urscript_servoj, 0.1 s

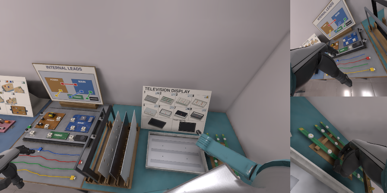R joints -13 36 -17 85 2 -90 135, 191 -493 6, -3 -6 -100, -44 -90 7, 2, tips 18 34 106, 19 58 108, 6 44 68. L joints -10 43 4 127 32 -74 23, 375 347 246, 0 0 -100, -100 0 0, 96, tips 15 12 123, 21 -106 124, 4 -106 125. Torso joints 511. Base. Head -20 45. Camera 96 -28 751, 67 -25 -70, -35 -94 0
servoj([-0.2186, 0.6318, -0.2888, 1.4766, 0.0269, -1.5734, 2.3578]) # right
rq_move(250) # right
set_thumb([0.018, 0.034, 0.106]) # right
set_index([0.019, 0.058, 0.108]) # right
set_middle([0.006, 0.044, 0.068]) # right
servoj([-0.1738, 0.7542, 0.0741, 2.2188, 0.5592, -1.2951, 0.3948]) # left
rq_move(0) # left
set_thumb([0.015, 0.012, 0.123]) # left
set_index([0.021, -0.106, 0.124]) # left
set_middle([0.004, -0.106, 0.125]) # left
set_torso([0.511])
set_base([0.000, 0.000, 0.0000])
set_head([-0.3524, 0.7811])

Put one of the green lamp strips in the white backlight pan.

servoj([-0.2344, 0.6443, -0.2759, 1.5191, 0.0349, -1.6011, 2.3540]) # right
rq_move(255) # right
set_thumb([0.018, 0.035, 0.105]) # right
set_index([0.019, 0.055, 0.106]) # right
servoj([-0.1747, 0.7544, 0.0750, 2.2191, 0.5597, -1.2948, 0.3947]) # left
set_base([0.000, 0.000, -0.0001])
